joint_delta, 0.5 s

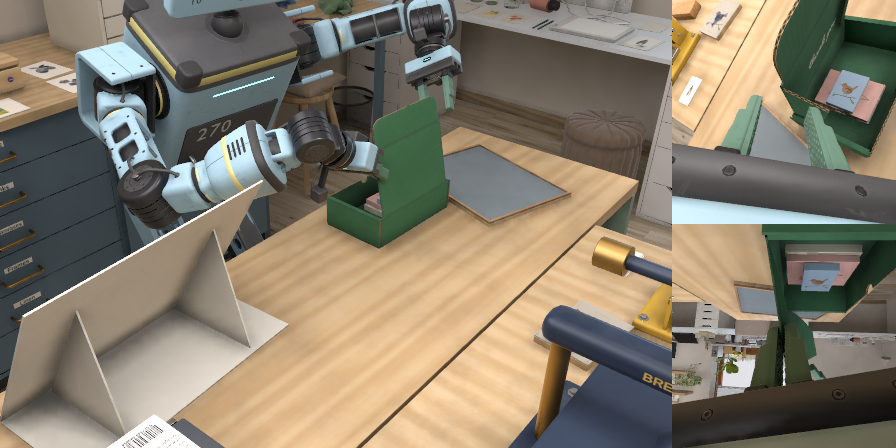R joints 105 26 -57 82 -76 72 -53, 591 -14 153, 4 80 -60, -97 -13 -23, 5. L joints 142 64 -95 118 92 -51 -20, 548 208 206, 59 -49 -64, -81 -34 -49, 43. Torso joints 385. Base. Camera 1446 -962 808, -61 60 -52, 70 72 0

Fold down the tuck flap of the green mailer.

R502498499499500502500497 L584328488625092251770500 T499 B500500500
